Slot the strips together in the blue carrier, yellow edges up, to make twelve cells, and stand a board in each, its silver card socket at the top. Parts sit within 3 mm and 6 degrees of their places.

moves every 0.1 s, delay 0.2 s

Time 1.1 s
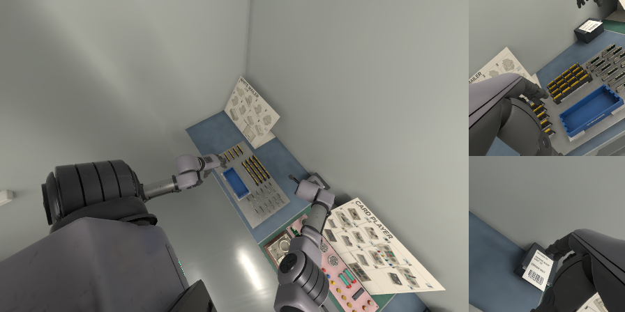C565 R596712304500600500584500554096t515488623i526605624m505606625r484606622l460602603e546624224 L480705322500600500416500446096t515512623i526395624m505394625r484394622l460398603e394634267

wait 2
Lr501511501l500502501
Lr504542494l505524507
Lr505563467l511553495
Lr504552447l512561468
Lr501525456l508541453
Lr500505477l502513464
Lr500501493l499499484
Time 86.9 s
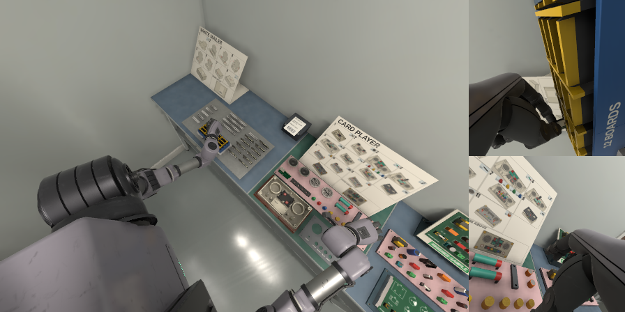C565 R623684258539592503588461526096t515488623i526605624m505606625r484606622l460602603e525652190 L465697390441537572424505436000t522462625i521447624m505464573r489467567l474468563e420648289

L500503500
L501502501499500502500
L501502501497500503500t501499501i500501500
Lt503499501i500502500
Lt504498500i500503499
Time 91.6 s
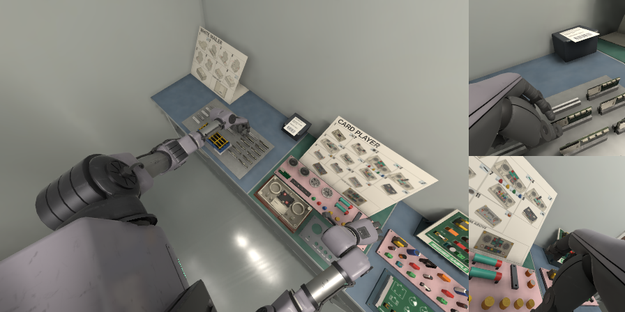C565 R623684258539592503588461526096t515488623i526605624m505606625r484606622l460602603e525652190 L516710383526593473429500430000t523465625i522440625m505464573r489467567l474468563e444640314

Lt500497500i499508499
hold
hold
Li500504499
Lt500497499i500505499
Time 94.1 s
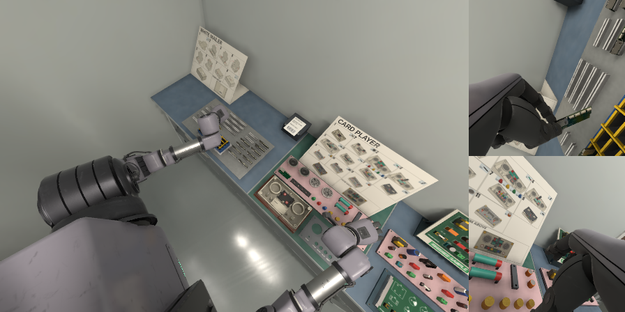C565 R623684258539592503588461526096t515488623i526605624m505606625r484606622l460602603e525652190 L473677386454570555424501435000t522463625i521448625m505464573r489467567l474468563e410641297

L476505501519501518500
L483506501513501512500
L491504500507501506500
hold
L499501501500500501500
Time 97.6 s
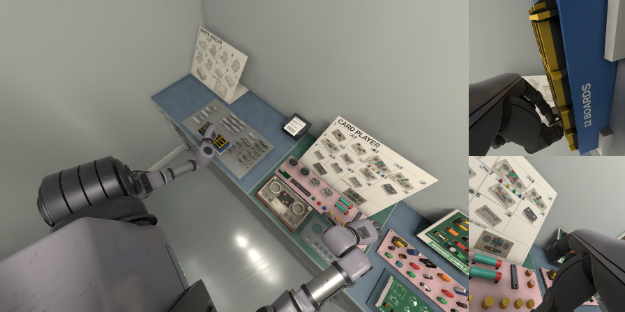C565 R623684258539592503588461526096t515488623i526605624m505606625r484606622l460602603e525652190 L460698385443537573422506437000t522468623i521444623m505464573r489467567l474468563e414647286

Lt501496502i500501501
hold
hold
Lt500499500
hold
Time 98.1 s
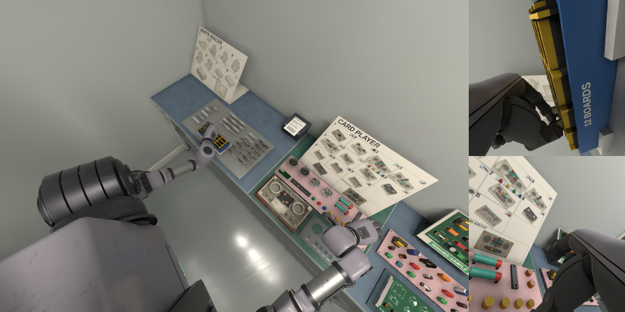C565 R623684258539592503588461526096t515488623i526605624m505606625r484606622l460602603e525652190 L460698385443537573422506437000t523465625i521444625m505464573r489467567l474468563e414647286

hold
L498496500505500495500
L497492500509500490500
L495491500512500488500
L496493501512500488500
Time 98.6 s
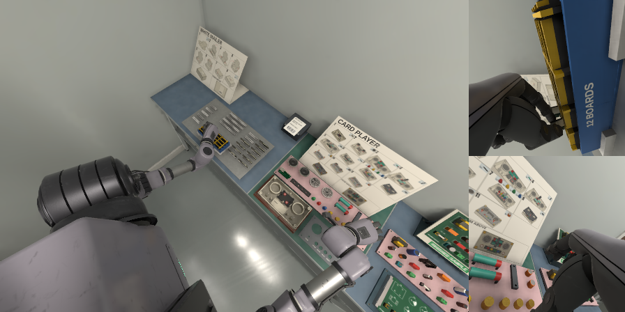C565 R623684258539592503588461526096t515488623i526605624m505606625r484606622l460602603e525652190 L460697385445536576423515438000t522465625i521445625m505464573r489467567l474468563e412646286

L499496502509500492500
L503498504504500496500
L505499505
L505500505
L502498503
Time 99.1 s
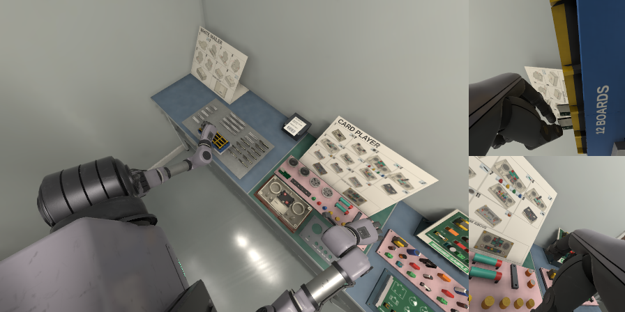C565 R623684258539592503588461526096t515488623i526605624m505606625r484606622l460602603e525652190 L460694387450533580426531441000t522465625i521445625m505464573r489467567l474468563e413646288

L501495501
L499490500
L500486499499500499500
L506485498495500496500
L514487497489501493500
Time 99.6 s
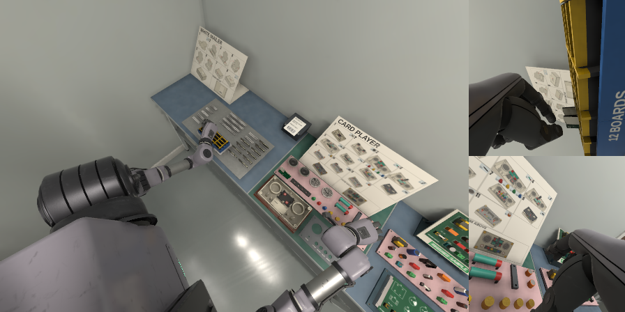C565 R623684258539592503588461526096t515488623i526605624m505606625r484606622l460602603e525652190 L461691388450533580426531440000t522465625i521445625m505464573r489467567l474468563e411645288

L522491496482502489500
L528494495477503485500
L532496495474503483500
L535499495471504481500
L537503495468504480500
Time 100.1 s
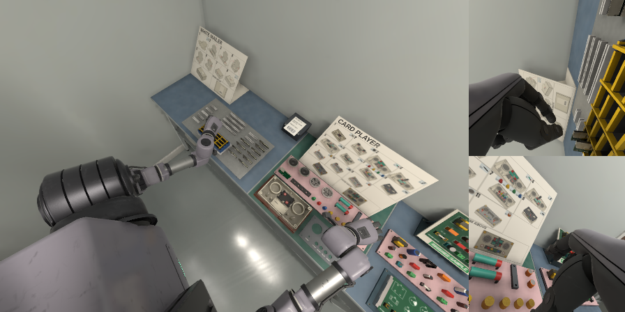C565 R623684258539592503588461526096t515488623i526605624m505606625r484606622l460602603e525652190 L472688385463567565430526433000t522465625i521445625m505464573r489467567l474468563e410644289

L539506494466505478500
L538510494467504478500
L537512494467504479500
L536515495468504480500
L533516496471504482500
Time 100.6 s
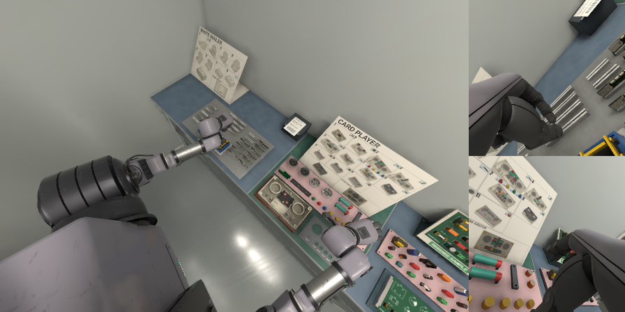C565 R623684258539592503588461526096t515488623i526605624m505606625r484606622l460602603e525652190 L493693380498598518432512428000t522465625i521445625m505464573r489467567l474468563e416641301

L528518496475503484500
L523518497479502487500
L517519498485501490500
L511519498490501494500
L504520498495500497500
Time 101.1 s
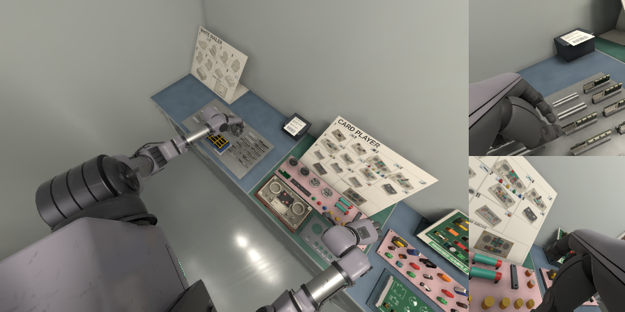C565 R623684258539592503588461526096t515488623i526605624m505606625r484606622l460602603e525652190 L508701378524594477429501429000t522465625i521445625m505464573r489467567l474468563e428640310

L501519499
L500514500
L500509500
hold
hold
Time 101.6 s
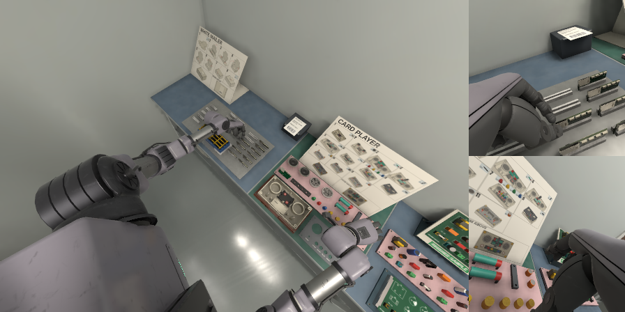C565 R623684258539592503588461526096t515488623i526605624m505606625r484606622l460602603e525652190 L510709377527592473429500429000t522465625i521445625m505464573r489467567l474468563e433641310

hold
Lt500497500i500503499
hold
Li500503499
Lt500497499i500504499
Lt500495499i500506499
Lt500494498i499507498
Lt500493498i499508497
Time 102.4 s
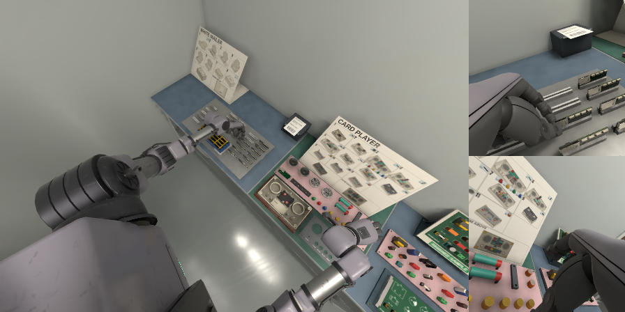C565 R623684258539592503588461526096t515488623i526605624m505606625r484606622l460602603e525652190 L509709377527593473429500429000t522463625i521446625m505464573r489467567l474468563e433641310

Lt500492497
Lt501491497i500505497
hold
hold
hold
